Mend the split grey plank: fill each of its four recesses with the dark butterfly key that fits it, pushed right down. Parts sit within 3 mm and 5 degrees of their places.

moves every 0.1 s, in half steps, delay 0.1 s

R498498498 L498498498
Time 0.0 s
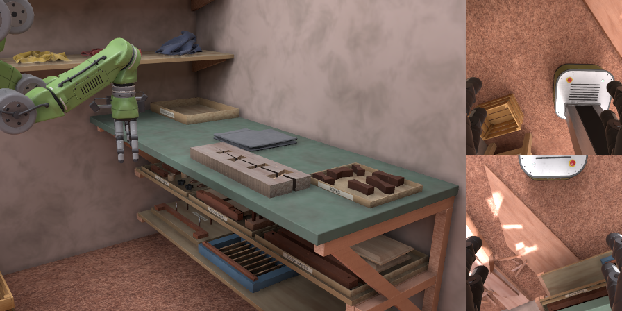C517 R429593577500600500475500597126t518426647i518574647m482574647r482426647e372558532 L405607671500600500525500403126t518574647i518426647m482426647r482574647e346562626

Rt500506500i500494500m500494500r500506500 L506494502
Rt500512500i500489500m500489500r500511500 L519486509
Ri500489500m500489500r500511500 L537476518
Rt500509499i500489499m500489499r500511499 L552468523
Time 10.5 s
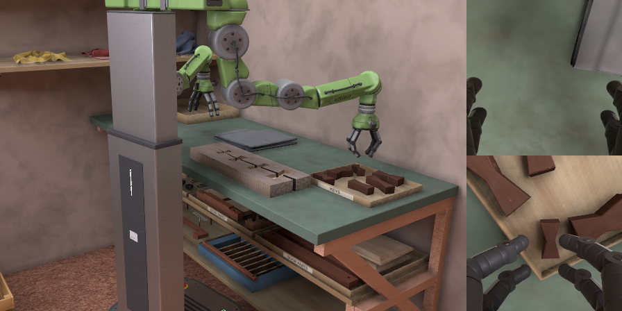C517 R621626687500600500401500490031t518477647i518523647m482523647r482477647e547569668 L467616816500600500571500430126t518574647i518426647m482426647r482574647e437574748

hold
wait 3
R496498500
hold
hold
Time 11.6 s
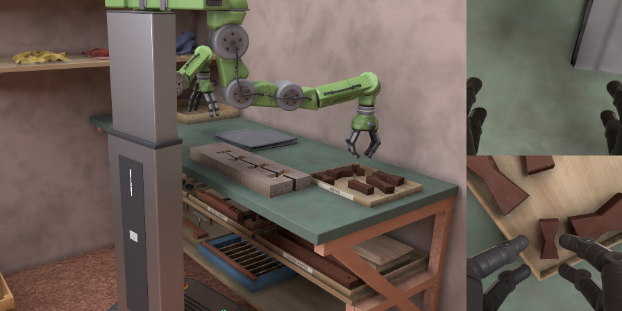C517 R620629688500600501401500489031t518477647i518523647m482523647r482477647e546571668 L467616816500600500571500430126t518574647i518426647m482426647r482574647e437574748

R490552503
R492546501
R496530500
R500516500
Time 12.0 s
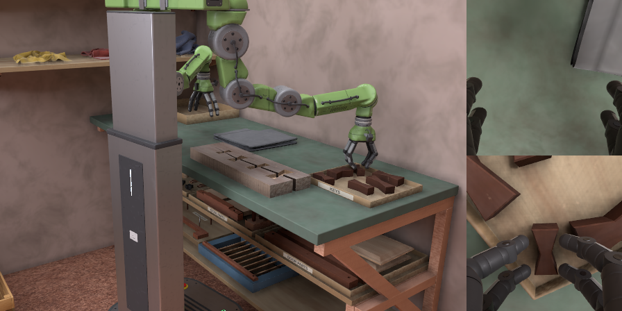C517 R619639688500600501401500489031t518477647i518523647m482523647r482477647e545576668 L467616816500600500571500430126t518574647i518426647m482426647r482574647e437574748

R502506500
hold
hold
hold
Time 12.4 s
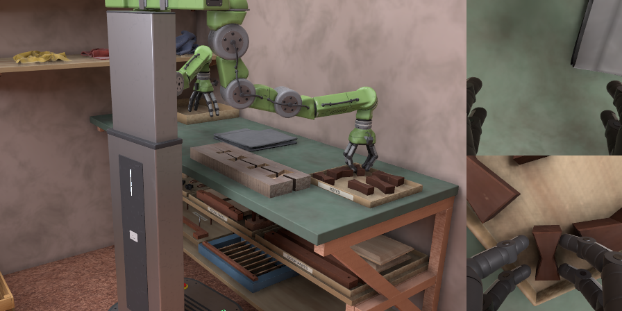C517 R620640688500600501401500489031t518477647i518523647m482523647r482477647e545576668 L467616816500600500571500430126t518574647i518426647m482426647r482574647e437574748

Rt500505500i500495500m500495500r500505500
R496498498
R494498498t500505500i500495500m500495500r500505500
R492498499t500505500i500495500m500495500r500505500
Rt500503500i500498500m500495500r500505500
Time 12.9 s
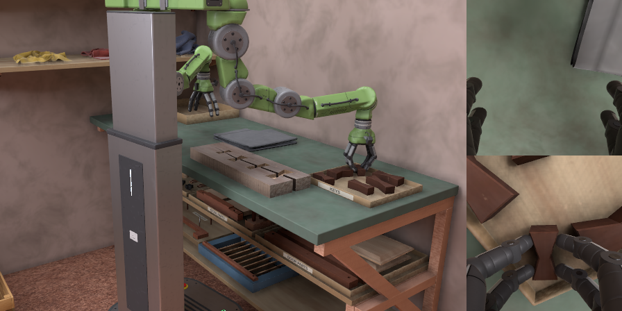C517 R619640688500600501401500489022t518482647i518519647m482519647r482481647e544576668 L467616816500600500571500430126t518574647i518426647m482426647r482574647e437574748

Rt500503499i500495498m500495498r500505498
Rt500506497i500490496m500491496r500509496
Rt500509496i500485494m500486494r500514494
R500494498i500486495
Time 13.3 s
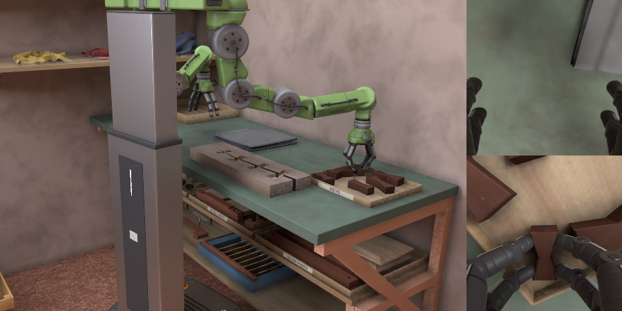C517 R619640688500600501401500489019t518483646i518518646m482518646r482482646e544576668 L467616816500600500571500430126t518574647i518426647m482426647r482574647e437574748

R498480498
R496462500
R487440509500504500500
R475426522500512500500
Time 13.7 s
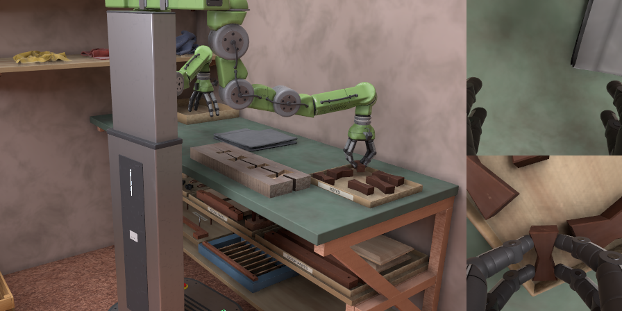C517 R618632689500600501400500490019t518483646i518518646m482518646r482482646e543574668 L467616816500600500571500430126t518574647i518426647m482426647r482574647e437574748

R451440541500520500500
R428460561500524500500
R416482568498526502500
R410494568500528502500
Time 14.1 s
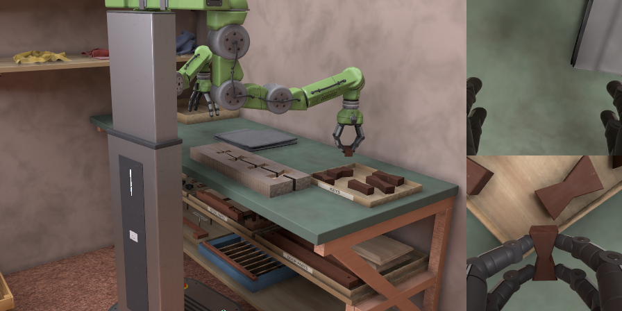C517 R605623700501600500400501507019t518483646i518518646m482518646r482482646e534574671 L467616816500600500571500430126t518574647i518426647m482426647r482574647e437574748

R406500562500528502500
R401500553500528502500
R395500543500528502500
R392500535500528502500
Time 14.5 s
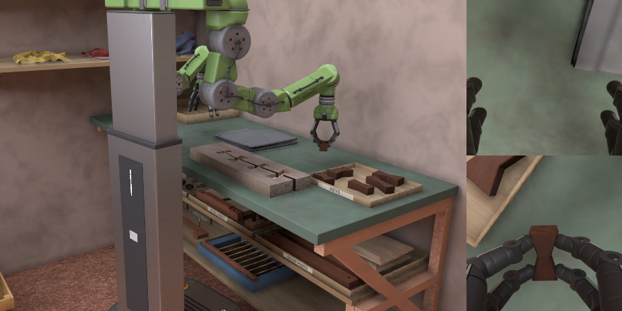C517 R584623713501600500404501528019t518483646i518518646m482518646r482482646e521579671 L467616816500600500571500430126t518574647i518426647m482426647r482574647e437574748

R392500531500528502500
R390500529500528502500
R390500527500528502500
R389500525500528502500
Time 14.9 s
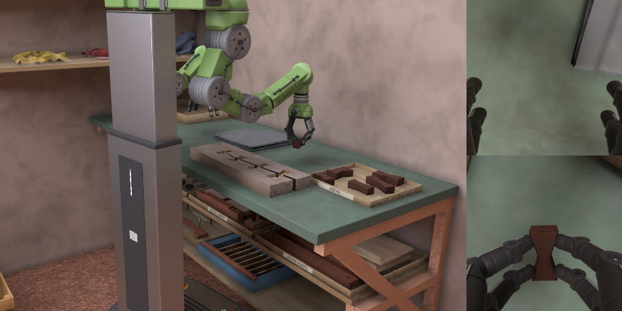C517 R561623719501600500412501547019t518483646i518518646m482518646r482482646e508582667 L467616816500600500571500430126t518574647i518426647m482426647r482574647e437574748

R389502519500528502500
R389502515500528502500
R386500510502528502500
R386500504500528502500
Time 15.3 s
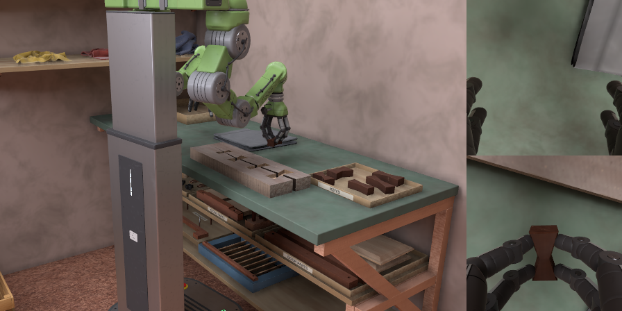C517 R537623724501600500423501564019t518483646i518518646m482518646r482482646e500586660 L467616816500600500571500430126t518574647i518426647m482426647r482574647e437574748

R388502497500528502500
R387502495500528502500
R387502495500528502500
R389502495500528502500
